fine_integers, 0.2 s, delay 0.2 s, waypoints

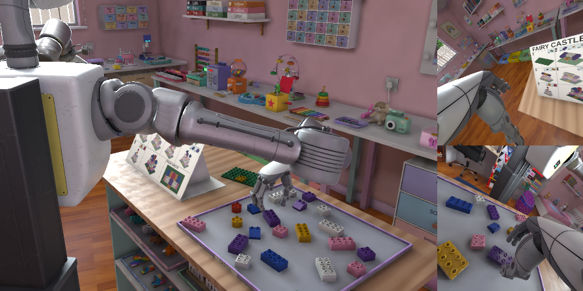R 297 -544 64, 1 1 -100, -35 94 0, 52, tips 13 17 134, 25 85 136, 7 85 136, -11 43 71. L 552 107 315, 0 0 -100, -100 0 0, 104, tips 9 10 133, 25 -112 135, 6 -113 135, -11 -113 131. Base. Camera -726 -490 634, 93 10 -36, 10 -99 0
29749,-54375,6350,-5604,30852,63,5216,1303,1678,13402,2530,8511,13565,706,8516,13556,-1076,4348,7101,55193,10676,31509,22213,-22207,-41,10370,877,993,13309,2488,-11240,13487,649,-11261,13530,-1132,-11319,13131,0,0,0

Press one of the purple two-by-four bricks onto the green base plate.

29665,-54314,5971,-5471,30943,-56,5051,1297,1841,13401,2531,8303,13564,704,8326,13558,-1077,4348,7091,55172,10697,31490,22214,-22208,-21,10370,877,993,13309,2488,-11240,13487,650,-11262,13530,-1132,-11319,13131,4,-20,10
